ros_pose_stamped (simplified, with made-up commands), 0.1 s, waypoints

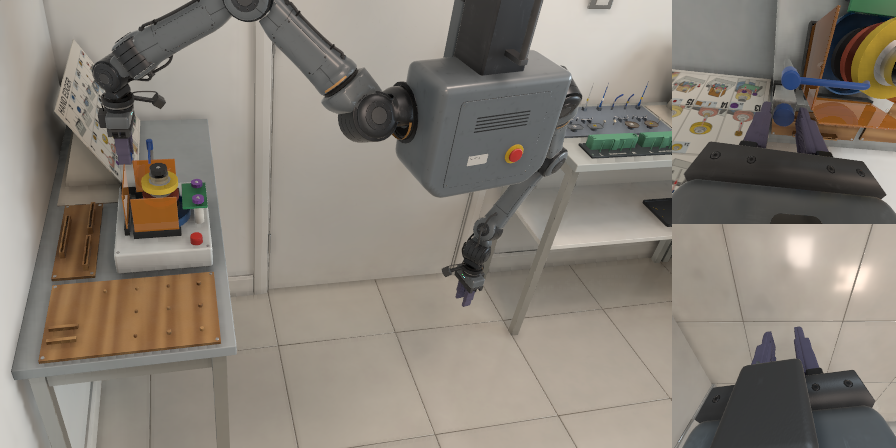R 169 -269 343, 0 0 -100, -100 0 0, 30. L 337 718 963, 0 0 -100, -97 26 0, 36. Base. Camera -1006 815 1777, 71 -35 -61, -39 -92 8
right_pose: {position: {x: 0.1686, y: -0.2693, z: 0.3434}, orientation: {x: -0.708, y: 0.706, z: -0.001, w: 0.002}}
right_gripper: {position: 0.0297}
left_pose: {position: {x: 0.3372, y: 0.7182, z: 0.9632}, orientation: {x: -0.609, y: 0.793, z: -0.001, w: 0.000}}
left_gripper: {position: 0.0361}
base: {forward: 0.0000, left: 0.0000, turn_left: 0.000}

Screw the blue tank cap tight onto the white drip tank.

right_pose: {position: {x: 0.1684, y: -0.2688, z: 0.3437}, orientation: {x: -0.708, y: 0.706, z: -0.001, w: 0.002}}
left_pose: {position: {x: 0.3376, y: 0.7177, z: 0.9637}, orientation: {x: -0.772, y: 0.636, z: -0.001, w: 0.001}}
base: {forward: 0.0001, left: 0.0000, turn_left: 0.000}
